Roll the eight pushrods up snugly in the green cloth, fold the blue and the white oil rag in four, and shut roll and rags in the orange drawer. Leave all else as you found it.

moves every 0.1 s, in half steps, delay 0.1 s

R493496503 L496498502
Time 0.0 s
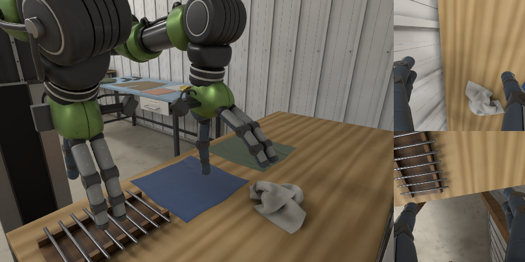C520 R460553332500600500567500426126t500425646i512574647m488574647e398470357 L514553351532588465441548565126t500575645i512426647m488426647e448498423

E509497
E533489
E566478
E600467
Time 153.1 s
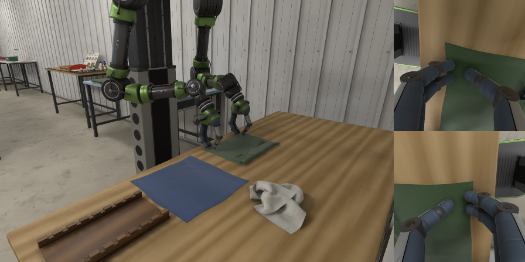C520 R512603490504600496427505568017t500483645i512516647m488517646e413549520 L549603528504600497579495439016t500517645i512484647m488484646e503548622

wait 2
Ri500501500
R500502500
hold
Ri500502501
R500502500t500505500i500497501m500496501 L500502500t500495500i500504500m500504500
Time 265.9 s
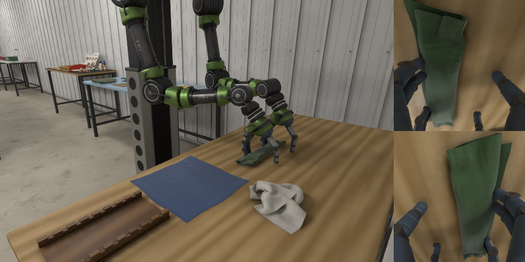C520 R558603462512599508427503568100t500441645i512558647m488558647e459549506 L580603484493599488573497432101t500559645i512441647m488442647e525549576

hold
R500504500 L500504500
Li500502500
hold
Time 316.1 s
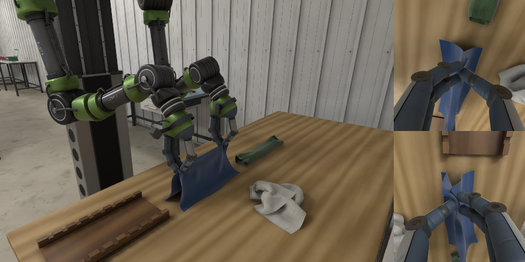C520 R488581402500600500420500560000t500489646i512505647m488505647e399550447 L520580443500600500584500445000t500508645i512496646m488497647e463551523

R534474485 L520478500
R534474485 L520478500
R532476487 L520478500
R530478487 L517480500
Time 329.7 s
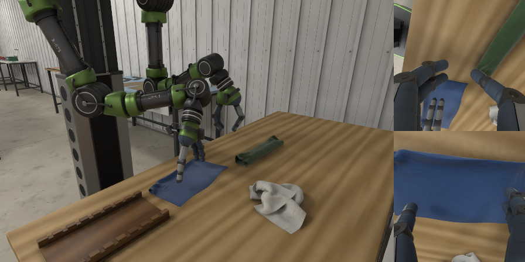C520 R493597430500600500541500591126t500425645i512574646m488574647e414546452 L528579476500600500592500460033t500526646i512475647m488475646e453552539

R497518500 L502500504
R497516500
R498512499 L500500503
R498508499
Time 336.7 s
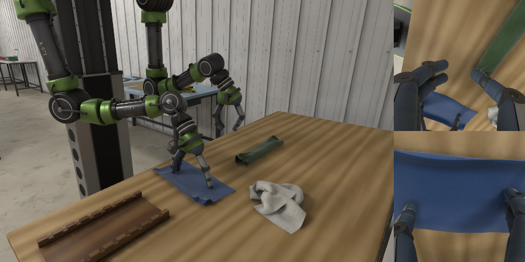C520 R494604428499600500425500566126t500425645i512574646m488574647e395551453 L528579476500600500592500461033t500526646i512475647m488475646e453552539

hold
hold
hold
hold
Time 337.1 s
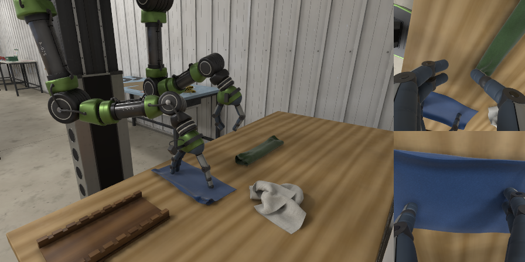C520 R494604428500600500422500563126t500425645i512574646m488574646e395551453 L528579476500600500592500461033t500526646i512475647m488475646e453552539

R497498500t500509500i500491500m500491500 L497498498
R497492500t500512500i500487500m500487500 L495498494498502499500
R497484500t500512500i500488500m500488500 L490498487498504499500
R497476500t500511500i500488500m500488500 L486500482500506500500
R498470499t500511500i500488500m500488500 L482500477500508500500
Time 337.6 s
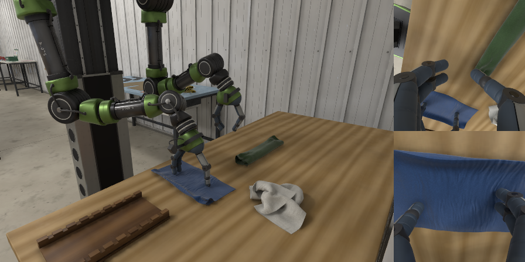C520 R494603428499600500422500563108t500437646i512561647m488562647e395551453 L527579475500600500592500460033t500526646i512475647m488475646e453552539

R498468499t500511500i500488500m500488500 L478500473500510500500
R497470498t500511500i500488500m500488500 L477500470500510500500
R495472496502502501500t500511500i500488500m500488500 L475502466499512502500
R492478494t500511500i500488500m500488500 L475504464499512502500
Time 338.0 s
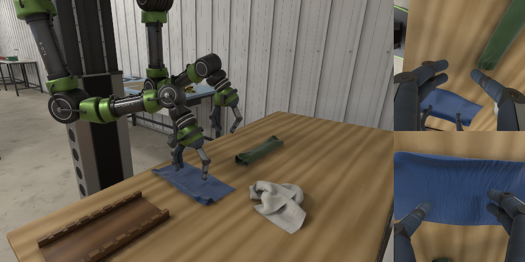C520 R493598428499600500422500563081t500450646i512547647m488548647e395551452 L524579471500600500589500455033t500526646i512475647m488475646e453552539

R490480493t500511500i500488500m500488500 L473506460499512502500
R489484492500502500500t500511500i500488500m500488500 L473508460500512500500
R487486490500502500500t500512500i500488500m500488500 L472510457500514500500
R487486490t500512500i500490500m500489500 L472510457500514500500
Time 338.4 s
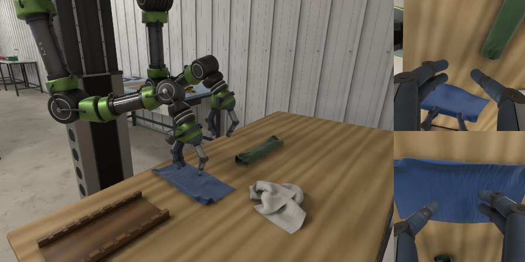C520 R492595427499600501423499564054t500463646i512533647m488534647e395551452 L520580464500600500586501449033t500526646i512475647m488475646e455552538

R487488490500502500500t500505500i500495500m500495500 L472510457502514501500
R487488490502502501500t500506500i500496500m500496500 L471510458502514501500
R487488490502504501500t500507498i500495499m500495499 L471510458499514502500
R487486490t500503500i500499500m500498500 L471510458499514502500
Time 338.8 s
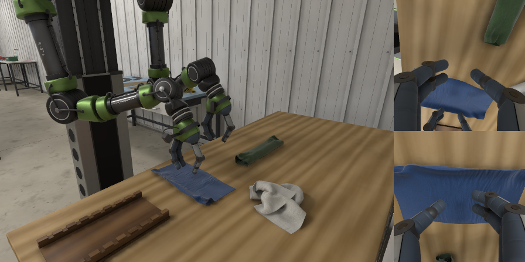C520 R490593425499600501424498565037t500472646i512526647m488526647e394551452 L516582457499600501582501442033t500526646i512475647m488475646e456552536

R487486490t500501500 L472510457499514502500
R488486489500502500500 L471510458500514500500
R487488488m500501500 L471510458502514501500
R487488488500502500500 L471510458502514501500
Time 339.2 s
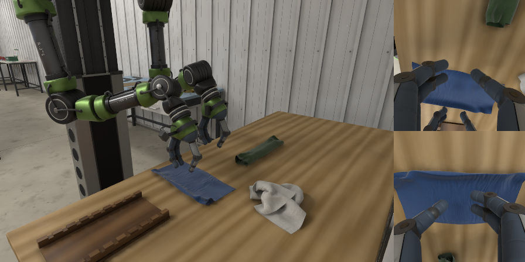C520 R489591423499600501425498566034t500474646i512525647m488524647e393551452 L512584450499600501577502436033t500526646i512475647m488475646e458552533

R487488490500502500500 L474510458499514502500
R489488492500502500500 L474510461499512502500
R489490492500502500500 L476510465500512500500
R490492493500504500500 L478510469500512500500
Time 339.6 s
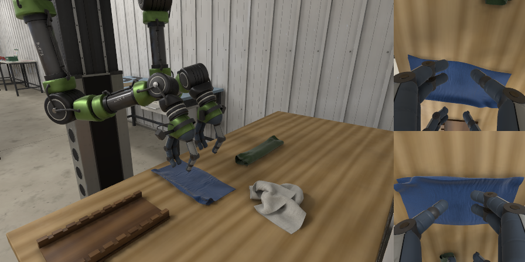C520 R487589421499600502426498567034t500474646i512525647m488525647e393551452 L508586444498600502572503431033t500526646i512475647m488475646e459552530

R490496493 L480510473500514500500
R492498494 L482510477500512500500
R494498495500502500500 L484510481500512500500
R495498496 L488508486
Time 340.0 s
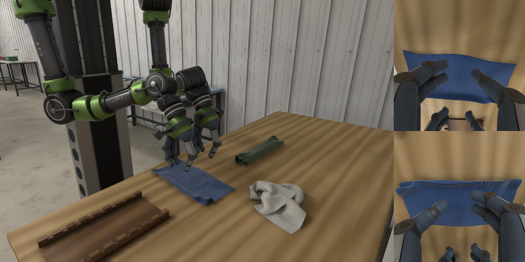C520 R486589420498600502427498568034t500474646i512525647m488525647e392552452 L505588439498600502567503426033t500526646i512475647m488475646e460552528

R496498499 L492506491499506502500
L496502495
L497500498
hold
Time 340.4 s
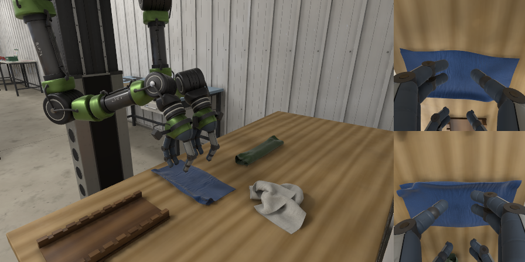C520 R485589420498600502427498568034t500474646i512525647m488525647e392552452 L504589437498600502564503424033t500526646i512475647m488475646e460552527

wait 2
R499508502 L499508502
R500518503500498500500 L499518502501502498500
R501536506500494500500 L497538500
R502550507500492500500 L498550499498504499500
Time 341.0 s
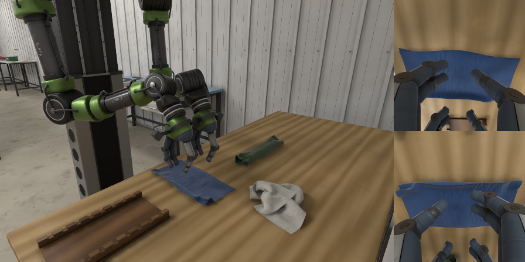C520 R485590420498600502427498568034t500474646i512525647m488525647e391552452 L504590437498600502564503423033t500526646i512475647m488475646e460552527

R501556506 L498554499
R502550504500494500500 L498550499
R500540503 L497542500
R499532502 L499532502
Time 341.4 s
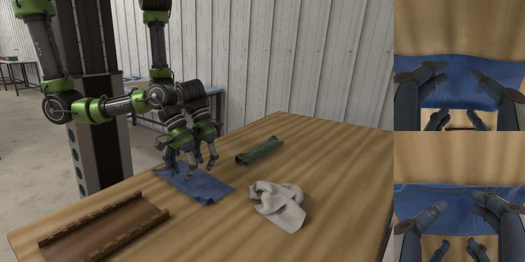C520 R486597420498600502425497566034t500474646i512525647m488525647e390552452 L504597437498600502563503422033t500526646i512475647m488475646e460552528

R499524502 L499524502
R499518502 L499516502
R499512502 L499514502
R499510502 L499510502
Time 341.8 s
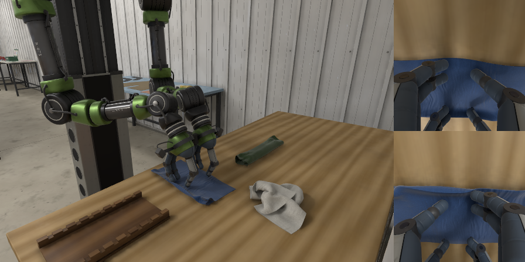C520 R486603421498600502424497565034t500474646i512525647m488525647e390552452 L504603437498600502563502422033t500526646i512475647m488475646e459552529

R497508500 L499508502
Lt500501500
hold
Rt500499500
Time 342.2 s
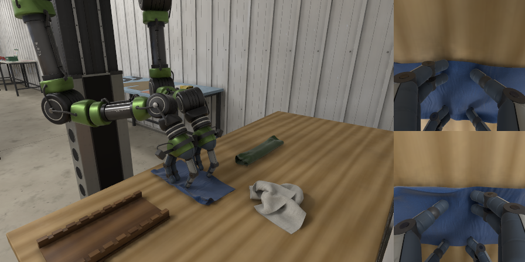C520 R486604421499600501424498565033t500475645i512525647m488525647e390552452 L504604437499600501563502422033t500525645i512475647m488475646e459552529

hold
Lt500502501
hold
Rt500498501 Lm500499500
Rt500503501i500495500m500495500 Lt500497501i500505500m500504500
hold
Rt500504500 Lt500496500
R496506502t500505500i500495500m500495500 Lt500495500i500505500m500504500
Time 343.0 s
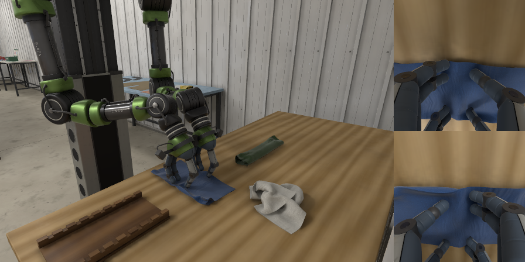C520 R486604420499600501424498565029t500476645i512522647m488522647e390552452 L504603437499600501563501422029t500524645i512478647m488477646e459552529

Rt500505500i500495500m500495500 Lt500495500i500505500m500504500
Ri500495500m500495500 Li500505500m500504500
Rt500504500i500495500m500495500 Lt500496500i500505500m500504500
Rt500505500i500495500m500495500 Lt500496500i500505500m500504500
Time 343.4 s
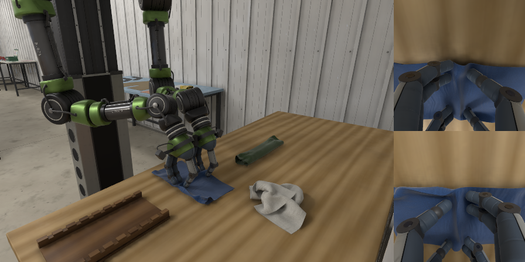C520 R486604420499600501424498565021t500480645i512518647m488518647e390552452 L504604436499600501563501422021t500520645i512483647m488481646e459552529

Ri500495500m500495500 L498506503t500496500i500505500m500504500
Rt500504500i500495500m500495500 Lt500496500i500505500m500504500
Rt500504500i500495500m500495500 Lt500496501i500505500m500504500
Rt500504500i500495500m500495500 Li500505500m500504500
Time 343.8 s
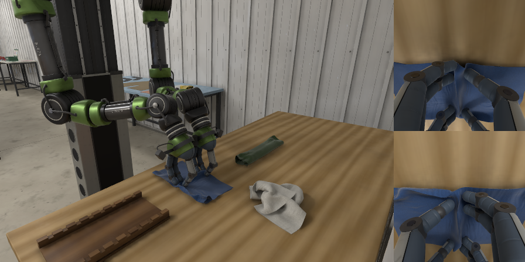C520 R486604420499600501424498565011t500484645i512513647m488512647e390552452 L504604436499600501563501422011t500515645i512488647m488486646e459552529

Rt500504500i500495500m500495500 Lt500496501i500505500m500504500
Rt500504500i500495500m500494500 Lt500501500i500506500m500505500
Rt500505500i500494500m500494500 Lt500501500i500506500m500505500
Ri500494500m500493499 Li500506500m500506500
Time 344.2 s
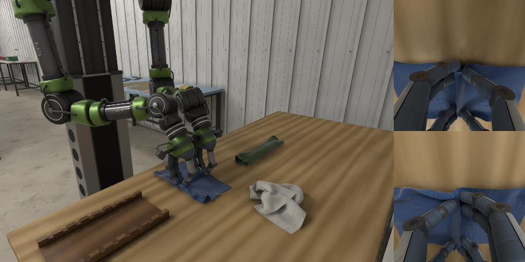C520 R486604421499600502424498564004t500487645i512508647m488508647e390552452 L504603436499600501563501422005t500513646i512493647m488489647e459552529

Rt500500499i500494500m500498499 Li500505499m500506499
Rt500504498i500496498m500495498 Lm500507499
Rt500511496i500492496m500491496 L500508503503500500500t500496499i500505498m500504498
Rt500517493i500489494m500487494 Lt500489496i500509496m500508496
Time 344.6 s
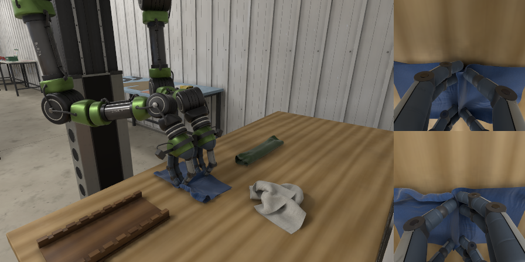C520 R486603421499600502424498565000t500487645i512504647m488506647e390552452 L504603437499600501563502422003t500515646i512497647m488492647e459552529

Rt500518492i500488494m500486493 Lt500484493i500513493m500513494
Lt500484492i500513493m500513494
L499506504502500501500t500485493
hold
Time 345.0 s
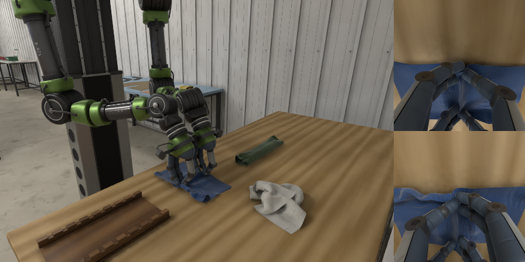C520 R486604421499600502424498564000t500490645i512503646m488504647e390552452 L504604436499600502563502422000t500512644i512499646m488494646e459552529

hold
hold
R494506501500500503500
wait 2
L499506504503500502500
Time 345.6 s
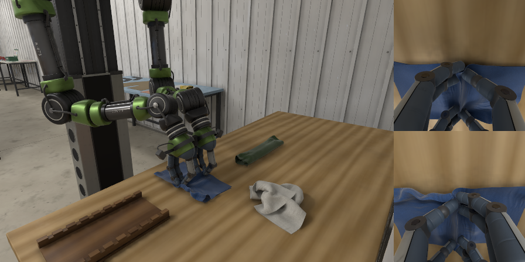C520 R486604421498600502423497564000t500490645i512503646m488504647e390552452 L504604436498600502562502422000t500512644i512499646m488494646e460552528

R494506501502502504500
hold
hold
L499506504504500501500
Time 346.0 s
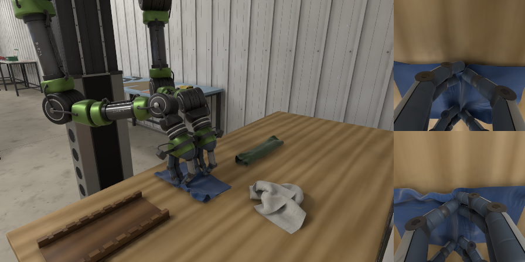C520 R486604421497600503424496565000t500490645i512503646m488504646e391552452 L504604436497600502562503422000t500512644i512499646m488494646e460552528

R496506499500500503500
hold
hold
R494506501502500501500
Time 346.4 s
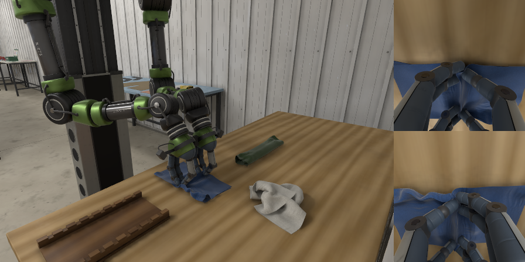C520 R486604421497600503424496564000t500490645i512503646m488504646e391552452 L504604436497600503562504422000t500512644i512499646m488494646e460552527

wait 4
R494504501 L499504504
R496502499 L500500503
R496496499 L500496503
R497490500499500502500 L500490503500498500500
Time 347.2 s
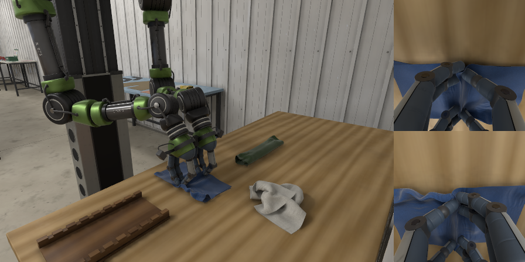C520 R486603421497600504424495564000t500490645i512503646m488504646e391552452 L504604437497600504562505422000t500512644i512499646m488494646e460552527

R497484500498500499500 L500484503498498499500
R497480500 L502478501m500511495
R498478499 L502476501
R498476499498500499500 L502476501500500497500
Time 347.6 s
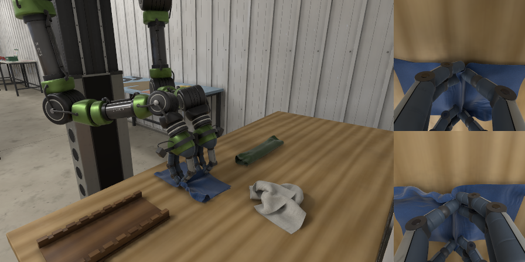C520 R486601421497600503424496564000t500491645i512503646m488503646e391552452 L504601437497600503563504422000t500512644i512499646m488494646e460552528

R501476498 L502476501
R500476500497500498500 L502476501498500496500
R498478499 L502476501
R498478499 L502478501
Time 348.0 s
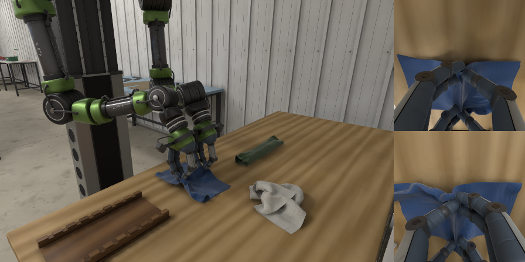C520 R487598420498600502424497564000t500491645i512503646m488503646e391552452 L504598436498600502563503422000t500512644i512499646m488494646e460552528

R498482499 L502482501498500499500
R498486499 L502486501
hold
hold
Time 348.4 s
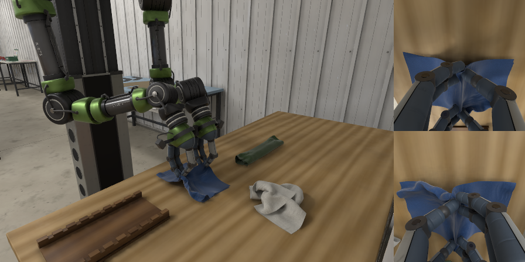C520 R487595420499600502423498564000t500491645i512503646m488504646e391552452 L504595436499600501563502422000t500512644i512499646m488494646e460552528

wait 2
R498494499 L500496503
R500492500498500499500 L500492503
R499484502 L502484504500498500500
R499478502498498499500 L502478504
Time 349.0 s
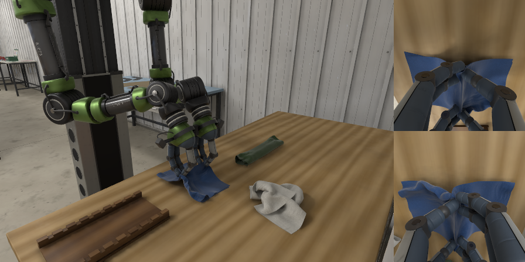C520 R487595420499600502423498564000t500491645i512503646m488504646e391552452 L504595436499600501563502422000t500512644i512499646m488494646e460552528

R500470503498496499500 L504470505498496499500
R500464503 L504462505498494499500
R502458504500494500500 L505458506
R502454504500494500500 L505454506500494497500
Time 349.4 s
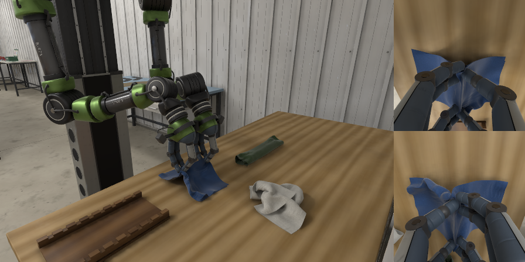C520 R487591421499600501422499563000t500491645i512503646m488504646e392552452 L505591437499600501564501423000t500512644i512499646m488494646e460552528

R504452505498494499500 L507452508501494498500
R502452507498494499500 L506452509500492497500
R506454509498494499500 L508454513500492500500
R510458513500492500500 L510458517498492499500
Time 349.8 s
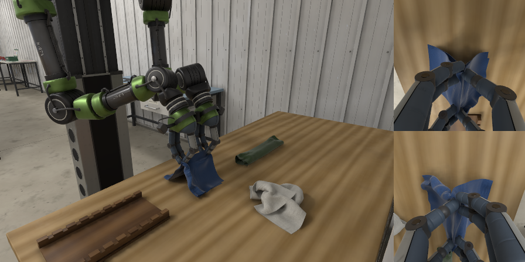C520 R488584421500600501420500560000t500491645i512503646m488503646e393551452 L506584437500600500567500426000t500512644i512499646m488494646e460552526

R518464519499492502500 L516464525500490500500
R524470525499492502500 L522470531500490500500
R530476530500490500500 L527476538500488500500
R534480535500490500500 L529482542501488498500
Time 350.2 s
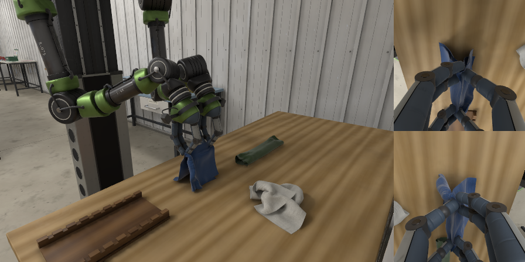C520 R491578424500600500418500557000t500491645i512503646m488503646e397551451 L508578440500600500570500429000t500512644i512499646m488494646e461552526

R537482538500490500500 L531484546501488498500
R538484539500488500500 L532486547501488498500
R541486538500488500500 L534486548500488500500
R540486540500488500500 L534486548500488500500
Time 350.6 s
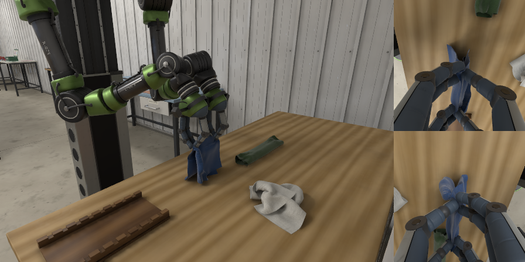C520 R497575430500600500415500552000t500491645i512503646m488503646e402550451 L513575447500600500575500434000t500512644i512499646m488494646e460552529

R540486540500490500500 L534488548500488500500
R540486540500490500500 L534488548501488498500
R541486538500490500500 L534488548501486498500
R540486540500488500500 L534486548501486498500
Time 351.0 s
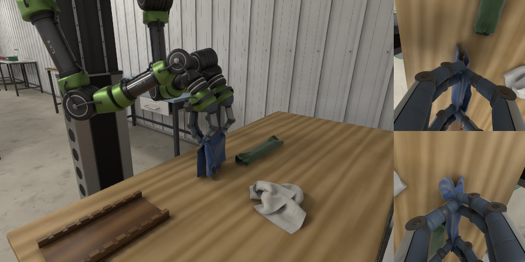C520 R504574436500600500412500547000t500491645i512503646m488503646e408548452 L519574454500600500579500439000t500512644i512499646m488494646e460552531

R540488537500488500500 L532486547500488500500
R535488536498490499500 L530488543500490500500
R532488531498492499500 L525490536500490500500
R524490525501492498500 L520492530501492498500
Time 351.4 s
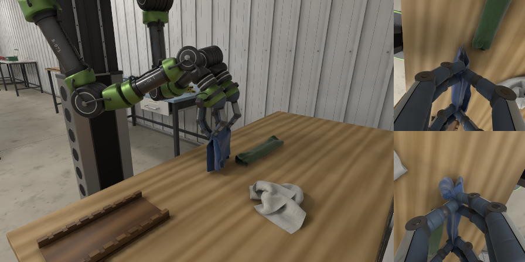C520 R510572442499600500409499542000t500491645i512503646m488503646e414546453 L524572461500600500583500444000t500512644i512499646m488494646e459552532

R518492519 L515494524501494498500
R512494511500496500500 L510494517
hold
L501498506500498500500
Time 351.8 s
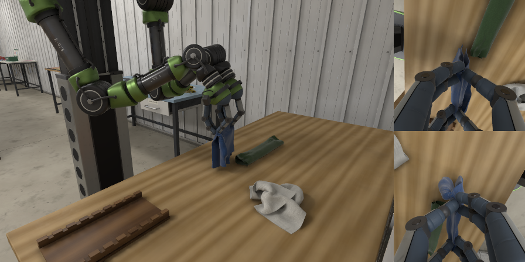C520 R515571446500600500408500538000t500491645i512503646m488503646e417545454 L527571466500600500585500447000t500512644i512499646m488494646e459552532

hold
hold
hold
hold
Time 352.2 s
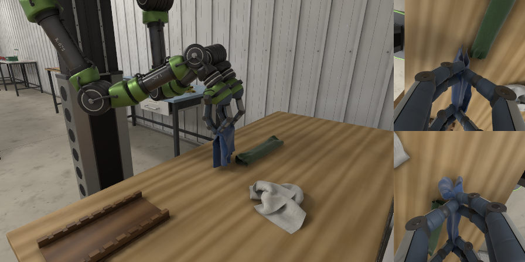C520 R515571446500600500407500538000t500491645i512503646m488503646e418545454 L528571466500600499586500448000t500512644i512499646m488494646e459552532

hold
B500502500
B500510500
B500524500
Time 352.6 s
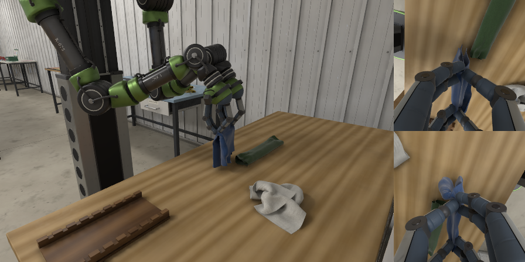C520 R515571446500600500407500538000t500491645i512503646m488503646e418545454 L528571466500600500586500448000t500512644i512499646m488494646e459552533

B500539500
B500548500
B500551500
R502498504 B500548501
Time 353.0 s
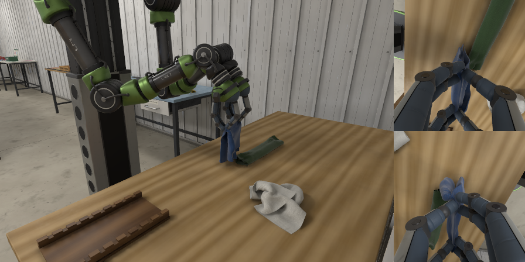C520 R524571456500600500407500538000t500491645i512503646m488503646e428545465 L537570476500600500586500448000t500512644i512499646m488494646e469552543

B500539501
R489496492501500498500 B500525500
R487496488 B500510499
hold
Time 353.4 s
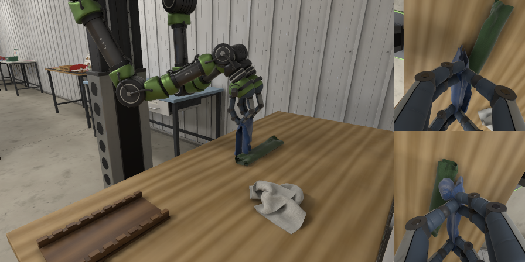C520 R538571471499600500407499538000t500491645i512503646m488503646e439545477 L551571491499600499586500448000t500512644i512499646m488494646e481552556

hold
hold
hold
hold
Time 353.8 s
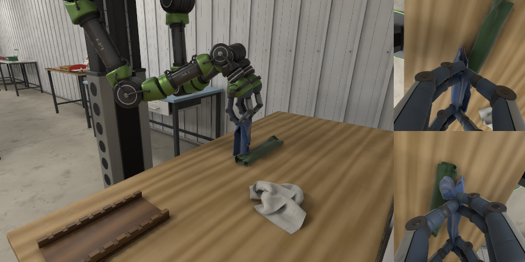C520 R536571469500600501407500538000t500491645i512503646m488503646e439545477 L549570489500600500586500448000t500512644i512499646m488494646e481552556

hold
hold
hold
hold
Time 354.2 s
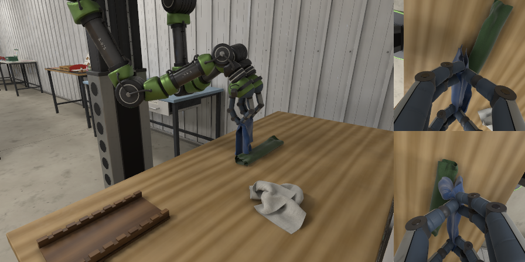C520 R537571470500600500407500538000t500491645i512503646m488503646e440545478 L550571490500600499586500448000t500512644i512499646m488494646e481552556

R496498499
hold
hold
hold
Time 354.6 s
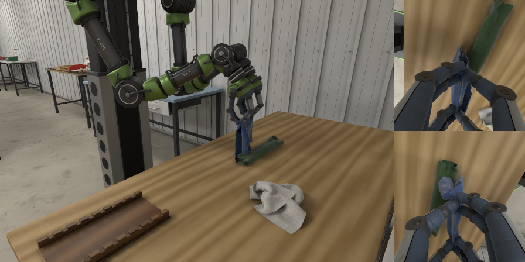C520 R537571470500600500407500538000t500491645i512503646m488503646e440545478 L550571490500600500586500448000t500512644i512499646m488494646e481552556

hold
hold
hold
hold
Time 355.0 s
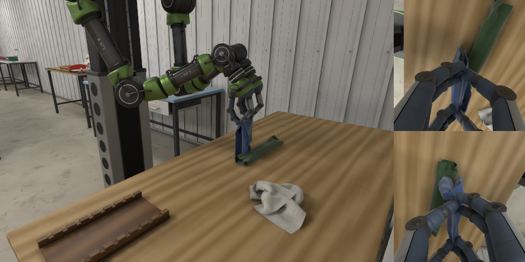C520 R537571470500600500407500538000t500491645i512503646m488503646e440545478 L550571490500600500586500448000t500512644i512499646m488494646e481552556

R498498499
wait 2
R494498501 L494498501
R490498503500500497500 L492500504500500497500
R485500506499500494500 L485500506496500495500
R478502509496500492500 L480502510496500492500
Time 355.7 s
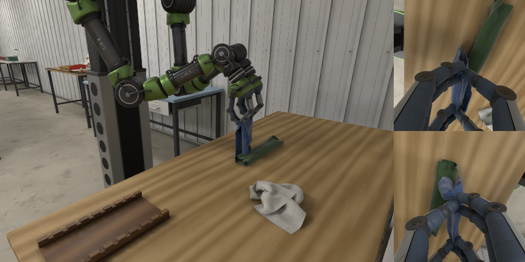C520 R537571470500600500407500538000t500491645i512503646m488503646e439545478 L550571490500600500586500448000t500512644i512499646m488494646e481552556

R473504512494500491500 L475504514494500491500
R471508516496500489500 L471508516494500491500
R471512516494498488500 L470512517493502490500
R469516514495498486500 L471516516494502488500
